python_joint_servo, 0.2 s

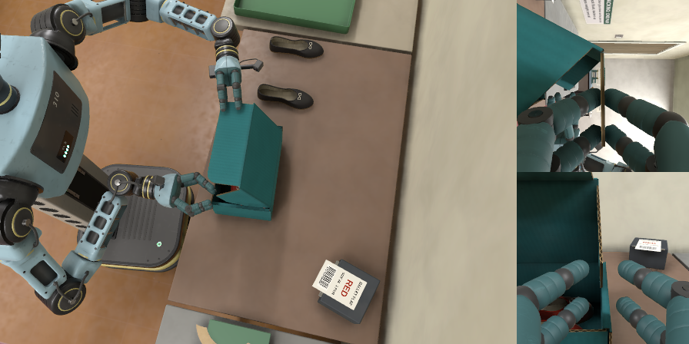R joints 4 30 -59 130 -64 -73 164, 447 -95 148, 100 -8 -4, -7 -100 1, 23, tips 19 -19 131, 19 20 131, -19 20 131, -19 -21 131. L joints 27 54 -30 102 143 -53 101, 491 113 242, 17 -98 0, 0 0 100, 0, tips 19 7 130, 19 -7 131, -19 -6 131, -19 7 131. Torso joints 647. Base. Camera 643 -378 1158, -7 33 -94, 100 9 -4
right.servo_j([0.065, 0.529, -1.036, 2.274, -1.117, -1.272, 2.856])
right.gripper.move(0.023)
right.move_thumb(0.019, -0.019, 0.131)
right.move_index(0.019, 0.020, 0.131)
right.move_middle(-0.019, 0.020, 0.131)
right.move_ring(-0.019, -0.021, 0.131)
left.servo_j([0.475, 0.938, -0.523, 1.786, 2.487, -0.920, 1.761])
left.gripper.move(0.000)
left.move_thumb(0.019, 0.007, 0.130)
left.move_index(0.019, -0.007, 0.131)
left.move_middle(-0.019, -0.006, 0.131)
left.move_ring(-0.019, 0.007, 0.131)
torso.move(0.647)
base.move(0.000, 0.000, 0.000)

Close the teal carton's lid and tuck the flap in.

right.servo_j([0.097, 0.520, -1.003, 2.231, -1.070, -1.231, 2.862])
right.gripper.move(0.015)
right.move_thumb(0.019, -0.014, 0.131)
right.move_index(0.019, 0.016, 0.131)
right.move_middle(-0.019, 0.015, 0.131)
right.move_ring(-0.019, -0.017, 0.131)
left.servo_j([0.475, 0.939, -0.522, 1.787, 2.487, -0.919, 1.759])
left.move_thumb(0.019, -0.002, 0.126)
left.move_index(0.019, 0.009, 0.123)
left.move_middle(-0.019, 0.010, 0.122)
left.move_ring(-0.019, -0.009, 0.123)
